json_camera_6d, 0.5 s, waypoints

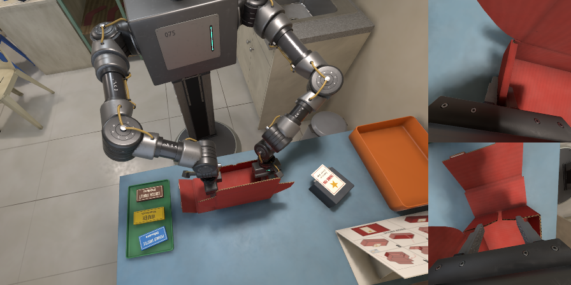R -10 184 903, 7 49 87, -17 -85 50, 69. L 230 180 960, 13 78 61, -98 20 -5, 10. Base. Camera 1717, -6 -49 -87
{"right": {"position": [-0.010, 0.184, 0.903], "rotation": [-0.983, 0.181, -0.025, -0.169, -0.850, 0.499], "gripper": 0.069}, "left": {"position": [0.230, 0.180, 0.960], "rotation": [0.160, 0.595, -0.787, -0.978, 0.203, -0.046], "gripper": 0.010}, "base": [0.000, 0.000, 0.000]}

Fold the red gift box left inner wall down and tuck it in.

{"right": {"position": [-0.010, 0.189, 0.910], "rotation": [-0.983, 0.178, -0.035, -0.172, -0.856, 0.487], "gripper": 0.070}, "left": {"position": [0.232, 0.192, 0.977], "rotation": [0.150, 0.574, -0.805, -0.979, 0.199, -0.041], "gripper": 0.009}, "base": [0.000, 0.000, 0.000]}
